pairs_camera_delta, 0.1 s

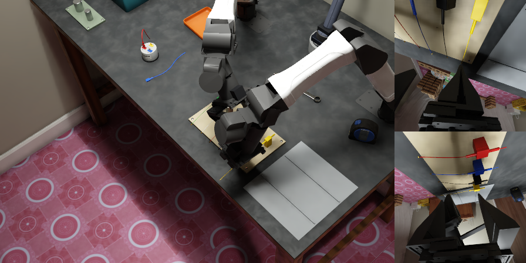R 106 -26 1299, 44 82 36, 77 -55 31, 75. L 122 69 1285, -26 59 77, 65 69 -32, 1. Camera 1933, -9 -59 -81

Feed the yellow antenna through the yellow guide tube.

R: position x=+0 y=+0 z=+0 rotation rx=+0.1 ry=+0.0 rz=+0.0 | L: position x=+1 y=+0 z=+0 rotation rx=-0.1 ry=+0.0 rz=+0.0 grip=-1
